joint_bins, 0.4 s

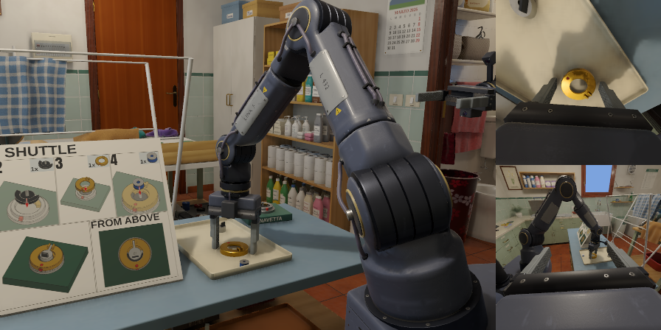R joints 25 16 17 103 57 90 57, 393 -108 352, -12 99 -7, 99 13 7, 110. L joints -13 45 -45 98 15 42 118, 457 346 17, -3 1 -100, -52 -85 1, 82. Torso joints 520. Base. Camera -419 523 385, 95 -23 -20, -23 -97 1

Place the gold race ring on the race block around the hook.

128 128 128 128 128 128 128 255 128 128 128 128 128 128 128 128 128 128 128 128
